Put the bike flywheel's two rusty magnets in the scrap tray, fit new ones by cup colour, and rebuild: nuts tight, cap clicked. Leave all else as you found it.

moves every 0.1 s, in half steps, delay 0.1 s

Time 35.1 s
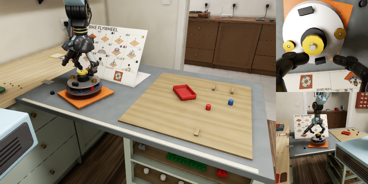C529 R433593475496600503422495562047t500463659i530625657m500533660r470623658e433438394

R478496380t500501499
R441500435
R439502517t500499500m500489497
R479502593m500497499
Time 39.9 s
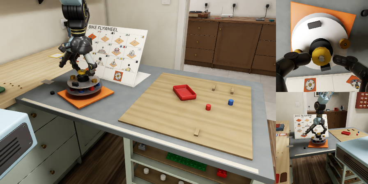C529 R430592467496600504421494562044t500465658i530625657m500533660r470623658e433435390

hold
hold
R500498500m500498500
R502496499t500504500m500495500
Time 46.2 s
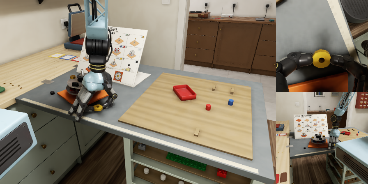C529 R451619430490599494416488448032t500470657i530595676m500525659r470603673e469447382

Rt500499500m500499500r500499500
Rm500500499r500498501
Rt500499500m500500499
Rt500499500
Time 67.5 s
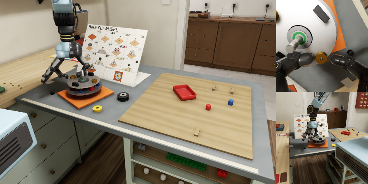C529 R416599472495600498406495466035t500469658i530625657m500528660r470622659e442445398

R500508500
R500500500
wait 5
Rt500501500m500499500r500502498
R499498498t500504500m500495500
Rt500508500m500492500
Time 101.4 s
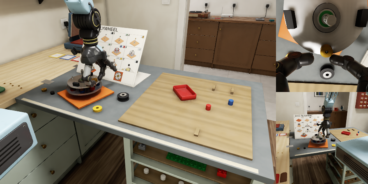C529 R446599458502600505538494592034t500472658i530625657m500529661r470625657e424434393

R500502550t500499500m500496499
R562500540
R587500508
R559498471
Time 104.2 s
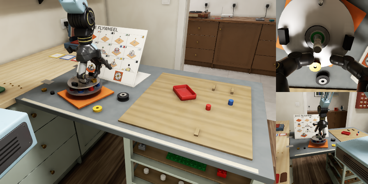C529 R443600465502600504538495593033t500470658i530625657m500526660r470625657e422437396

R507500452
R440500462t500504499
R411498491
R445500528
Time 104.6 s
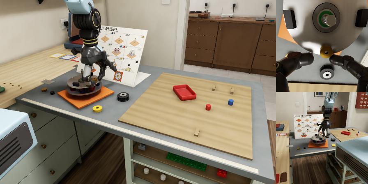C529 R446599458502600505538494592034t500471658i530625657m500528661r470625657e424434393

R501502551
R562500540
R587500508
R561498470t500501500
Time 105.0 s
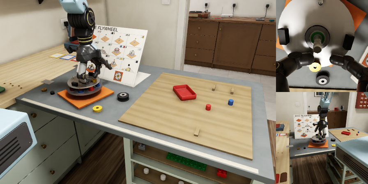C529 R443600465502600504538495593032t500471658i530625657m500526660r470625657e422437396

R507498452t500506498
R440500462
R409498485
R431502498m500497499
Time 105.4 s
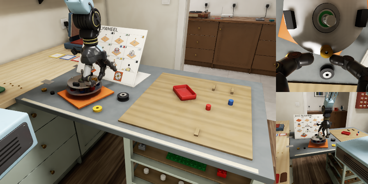C529 R446599458502600505538494592034t500471658i530625657m500529661r470625657e424434393

hold
hold
hold
R510500531
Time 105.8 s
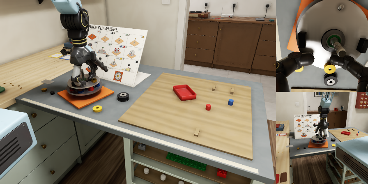C529 R437599458502600505538495592031t500472658i530625657m500526660r470625657e419433393

R528500555
R566500541
R587500508
R560498468t500501500
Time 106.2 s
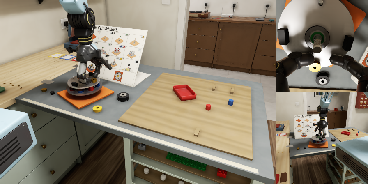C529 R443600466502600504538496593032t500471658i530625657m500526660r470625657e422437396

R507500452t500506498
R440500462
R411498491t500501500
R445500528
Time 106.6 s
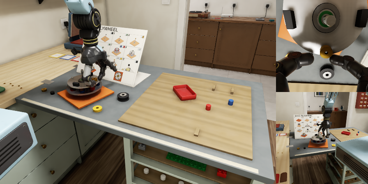C529 R446599458502600505538494592034t500471658i530625657m500529661r470625657e424434393

R500502550m500496499
R560500538m500499500
R587500508
R559498471
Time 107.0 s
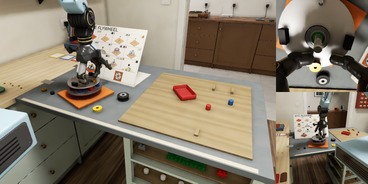C529 R443600465502600504538495593033t500470658i530625657m500526660r470625657e422437396

R506500454t500506498
R440500462
R411498491
R445500528
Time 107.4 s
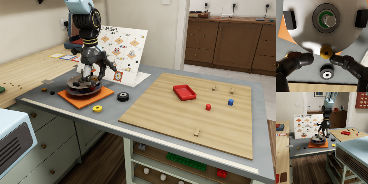C529 R446599458502600505538494592034t500471658i530625657m500528661r470625657e424434393

R503500550m500496498
R562500540m500499499
R587500508
R558498470
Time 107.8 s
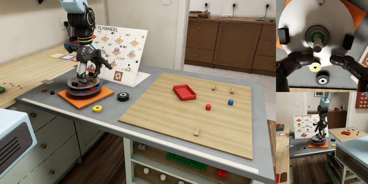C529 R443600465502600504538495593032t500471658i530625657m500526660r470625657e422437396

R507498452
R440502462
R411498491
R445500528
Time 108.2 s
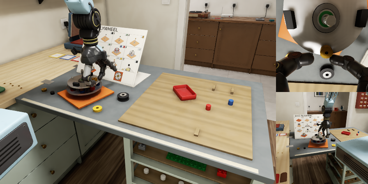C529 R445599458502600505538494592034t500472658i530625657m500528660r470625657e424434393

R503502550
R562502540m500499500
R589500509e545512504
R559496471t500501500
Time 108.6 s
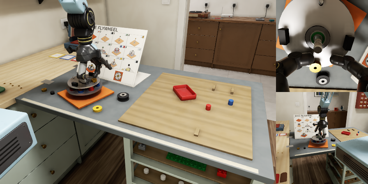C529 R443600465502600504538495593033t500471658i530625657m500526660r470625657e422437396

R504498452t500506498
R441502461t500503499
R414498491
R446500529
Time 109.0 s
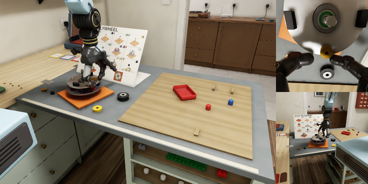C529 R445599458502600505538494592034t500472658i530625657m500529660r470625657e423434393

R503502550
R562500540
R587500511
R556498479
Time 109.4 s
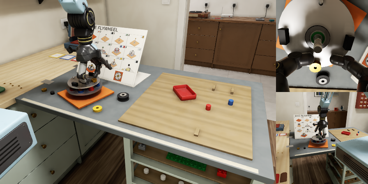C529 R443600465502600504538495592033t500470658i530625657m500526660r470625657e421437396

R508500470
R469500479t500504499
R462498501502502499500t500501499
R478500508500516500500
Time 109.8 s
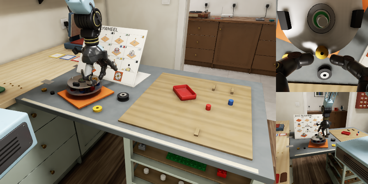C529 R447599461502600505538495592032t500471658i530625657m500526660r470625657e424436394

R494500502498530501500
R500498500500536500500
R500500500500534500500
R500500500500520500500
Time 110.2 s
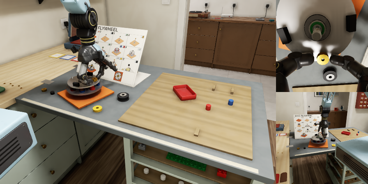C529 R445599462503600505554495584031t500472657i530625657m500526660r470625657e419436395

R500500500
hold
hold
R501500504499516498500t500501500m500498500
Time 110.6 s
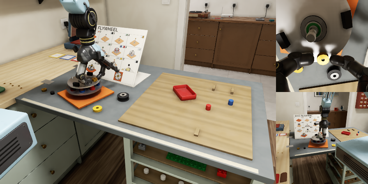C529 R445599462503600505562495579031t500472657i530625657m500526660r470625657e417436396

R502500506500528500500t500504500m500495500
R501500504500520500500t500508500
Rt500504500m500495500
Rt500503500m500495500
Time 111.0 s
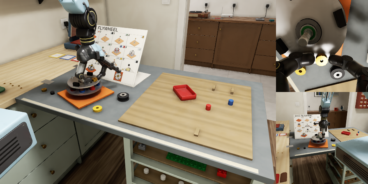C529 R445599463503600504571495570025t500475657i530625657m500523660r470625657e415437397

Rt500498500m500499500
Rt500501498i500497503m500495497r500498502
Rt500504497i500493506m500490495r500494505
R500502500500498500500t500507496i500493506m500488493r500493506
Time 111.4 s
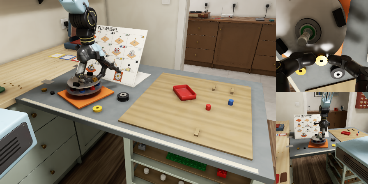C529 R445599462504600504571495570022t500476657i530624658m500520660r470624658e415437397

R500500500500486500500i500492506m500489495r500492506
R500498500500472500500t500508497i500492506m500488495r500492506
R500498500500464500500i500492506r500492506
R500498500500464500500i500492505r500492505
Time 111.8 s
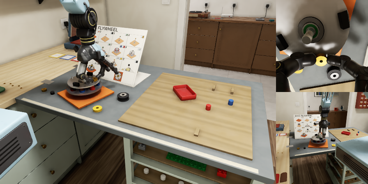C529 R445599463503600504561495579019t500477657i530614666m500519659r470614665e417436397

R500498500500464500500i500492505r500492505
R500496500500464500500i500492505r500492505
R500496500501466502500i500492505r500492505
R500494500501472502500i500493504r500492505
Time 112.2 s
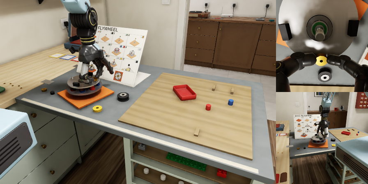C529 R445599463502600505537495593019t500477657i530605672m500519659r470605671e421436395

R502492499500480500500
R500490500500488500500
R500490500
R500490500i500498501r500500499
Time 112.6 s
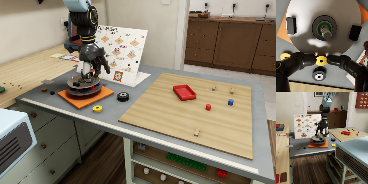C529 R445597463501600505524494597019t500477657i530599675m500519659r470599675e424435393

hold
hold
R500498500r500497501
hold
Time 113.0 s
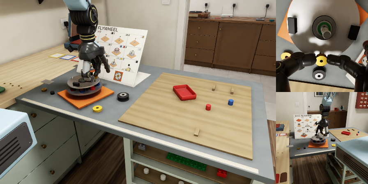C529 R445596463501600505524495597019t500477657i530598675m500519659r470598675e424434392

hold
hold
R515488474502500499500
R532476445504500499500
R550480416507500499500
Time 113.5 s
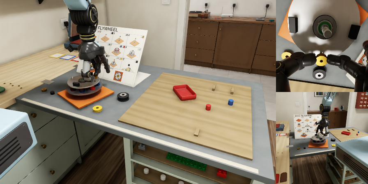C529 R446596461502600505524494597019t500477657i530598675m500519659r470595676e425433391

R559500399507500499500
R561530395506500498500
R559552399506500498500
R554568405504500499500
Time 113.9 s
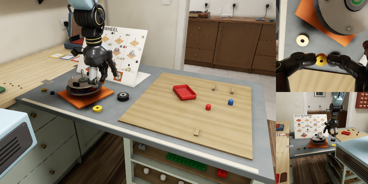C529 R457596441503599511524489596019t500477657i530598675m500519659r470595676e433426379

R549576415504500499500
R532572445504500499500
R514560473
R504536492
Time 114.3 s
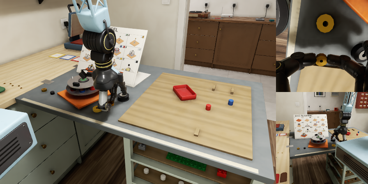C529 R467611424504599515524485596019t500477657i530598676m500519659r470595676e450433379

R500512497
hold
hold
hold
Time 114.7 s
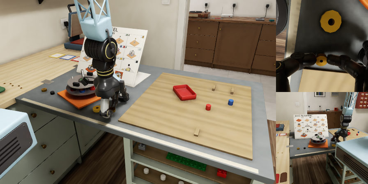C529 R468616422504599515524485596019t500477657i530598676m500519659r470595676e453436382

R500500500
R500502500
R500506500
R500508500
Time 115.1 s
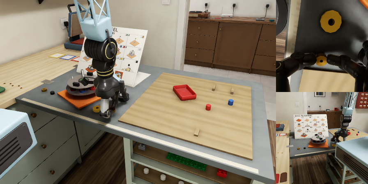C529 R468616423504599515524485596019t500477657i530598676m500519659r470595676e453436382

R499508498
R499510498
R500510500
R500508500
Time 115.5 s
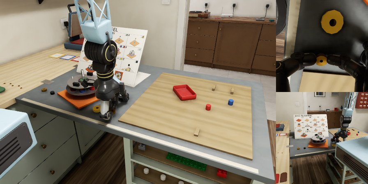C529 R468618422504599515524485596019t500477657i530598676m500519659r470595676e454438384

R500508500
R500508500
R500498500
hold
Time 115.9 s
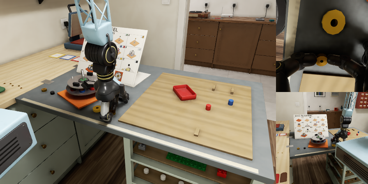C529 R468619422504599515524485596019t500478656i530598676m500519660r470595676e454439385

hold
hold
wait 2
Rt500504499m500491496
Rt500501500m500498499
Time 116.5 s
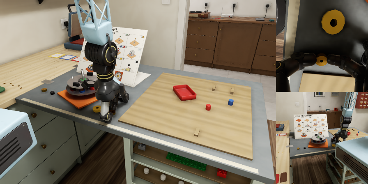C529 R468619422504599515524485596019t500477656i530598676m500519660r470595676e454438384

Rt500499500m500501500
hold
R500500500500498500500t500499500
Rt500499500m500500499
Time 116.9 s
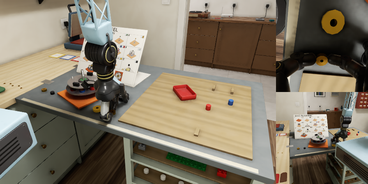C529 R468619422504599515524485596022t500476657i530598676m500521660r470595676e454438384

Rt500496500m500503500
Rt500491500i500511494m500509499r500512494
Rt500487502i500516490m500511500r500520489
Rt500487502i500520487m500507500r500520488
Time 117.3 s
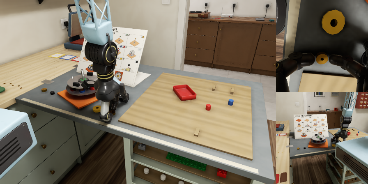C529 R468619422504599515523485596031t500472656i530602673m500526660r470600674e454438384

Rt500490502i500517488r500516489
Rt500492502i500512491r500512491
R500498500i500507494r500508493
R500486500r500505496
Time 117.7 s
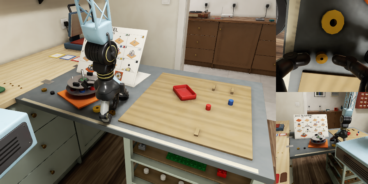C529 R468618423504599515523485596045t500463657i530622659m500531660r470621660e454438384

R495470504t500498502
R484452516500502500500t500504500i500503497
R470440533498502501500t500506499
R452442555496504501500t500506499e431468495
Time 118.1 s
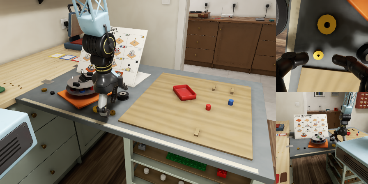C529 R466611425504599515524485596046t500461659i530622659m500531660r470625657e450434381

R441446573493504501500
R434446584491506502500
R428446586491506502500r500500499
R430446585493506501500
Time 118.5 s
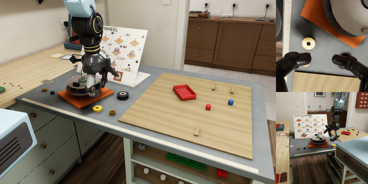C529 R453598441503599510528490595042t500466658i530622659m500531660r470624657e434428381

R430448585494506502500r500501499
R430448585493504504500r500505496
R433450579493504504500r500505496
R445460565494504502500r500503497
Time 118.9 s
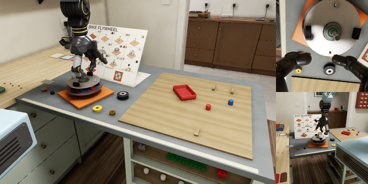C529 R437587459501600504532496595042t500466658i530622659m500531660r470624658e420427385

R460472546496504501500
R481484524
Rr500503497
hold
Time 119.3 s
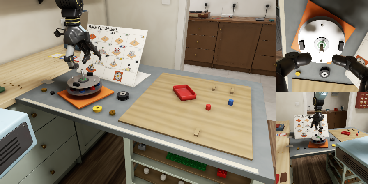C529 R430582467501600501534499594042t500466658i530622659m500531660r470622659e414429387

R503500500
hold
Rr500503497
Rt500498503m500503503
Rt500486513m500517513
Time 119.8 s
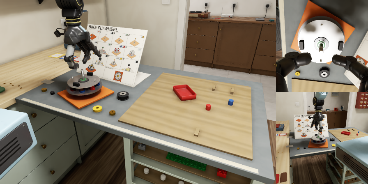C529 R430582467501600501534498594042t500466658i530622659m500531660r470623659e415429387

Rt500465520m500538519
Rt500448515m500549515
Rt500456507m500541506
Rm500524499
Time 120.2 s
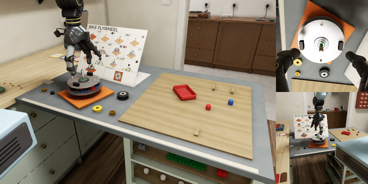C529 R430582467501600502534498594124t500428678i530622659m500575680r470622659e415429387

Rt500487497
hold
Rt500498499i500503497m500500499r500502498
R500510500500498500500t500502500m500496500
